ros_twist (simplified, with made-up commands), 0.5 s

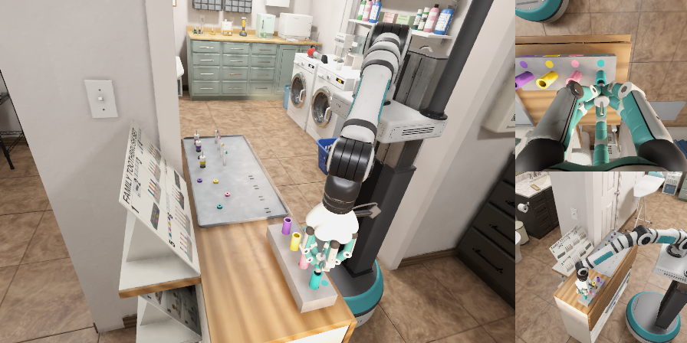R 563 505 140, -1 0 -100, 86 51 0, 18, tips 0 -15 146, 15 -4 146, 10 14 146, -11 15 146, -16 -5 146. Base. Camera 902 851 632, -35 -77 -53, -93 37 9

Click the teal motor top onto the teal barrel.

twist: {linear: {x: -0.002, y: -0.001, z: -0.019}, angular: {x: 0.00, y: 0.00, z: 0.00}}
gripper: {position: 0.015}
thumb: {thumb_x: 0.000, thumb_y: 0.000, thumb_z: 0.000}
index: {index_x: 0.000, index_y: 0.000, index_z: 0.000}
middle: {middle_x: 0.000, middle_y: 0.000, middle_z: 0.000}
ring: {ring_x: 0.000, ring_y: 0.000, ring_z: 0.000}
little: {little_x: 0.000, little_y: 0.000, little_z: 0.000}
cmd_vel: {linear: {x: 0.000, y: 0.000}, angular: {z: 0.000}}
